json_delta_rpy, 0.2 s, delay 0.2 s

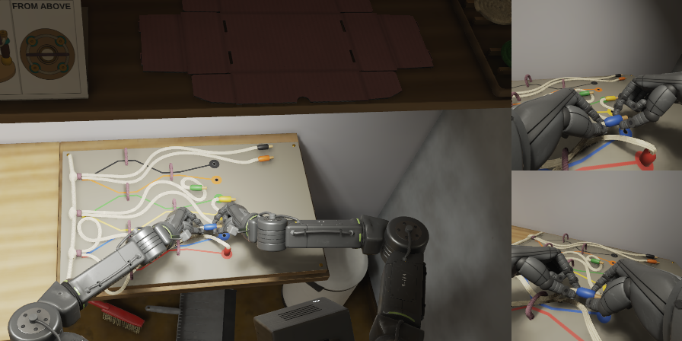R 544 -20 53, 11 54 -83, 98 -20 0, 4, tips 13 28 104, 13 52 106, 6 37 56, -9 34 50, -18 34 45. L 551 20 47, -9 -71 -70, -99 14 -1, 0, tips 12 -32 106, 13 -47 106, 6 -37 57, -8 -34 51, -18 -34 47. Base. Camera -134 275 1385, 50 -27 -82, -28 -95 14

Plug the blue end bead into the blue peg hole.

{"right": {"grip": 0.09, "thumb": {"thumb_x": -0.3, "thumb_y": -3.4, "thumb_z": 0.1}, "index": {"index_x": -0.4, "index_y": 3.5, "index_z": 0.1}}, "left": {"grip": 0.01, "middle": {"middle_x": 0.0, "middle_y": -1.0, "middle_z": -2.1}, "ring": {"ring_x": 0.0, "ring_y": -0.9, "ring_z": -1.8}, "little": {"little_x": -0.2, "little_y": -1.0, "little_z": -0.7}}}
